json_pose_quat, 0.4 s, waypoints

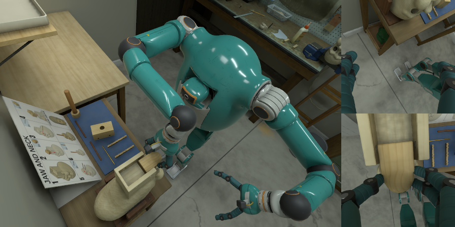R 436 122 1006, 22 -3 -97, -5 -100 2, 43, tips 0 -30 145, 12 31 147, -12 28 146. L 317 361 966, 26 -53 -80, -54 -77 33, 126, tips 0 75 145, 12 -74 147, -12 -74 147. Base. Camera 639 260 1620, -49 -34 -80, -75 63 20
{"right": {"position": [0.436, 0.122, 1.006], "rotation": [0.013, 0.993, -0.024, 0.111], "gripper": 0.043, "thumb": [0.000, -0.030, 0.145], "index": [0.012, 0.031, 0.147], "middle": [-0.012, 0.028, 0.146]}, "left": {"position": [0.317, 0.361, 0.966], "rotation": [0.237, 0.918, -0.242, 0.206], "gripper": 0.126, "thumb": [0.000, 0.075, 0.145], "index": [0.012, -0.074, 0.147], "middle": [-0.012, -0.074, 0.147]}, "base": [0.000, 0.000, 0.000]}

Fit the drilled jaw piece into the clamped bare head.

{"right": {"position": [0.436, 0.123, 0.986], "rotation": [0.013, 0.994, -0.028, 0.109], "gripper": 0.028, "thumb": [0.000, -0.004, 0.136], "index": [0.012, 0.009, 0.140], "middle": [-0.012, 0.007, 0.139]}}
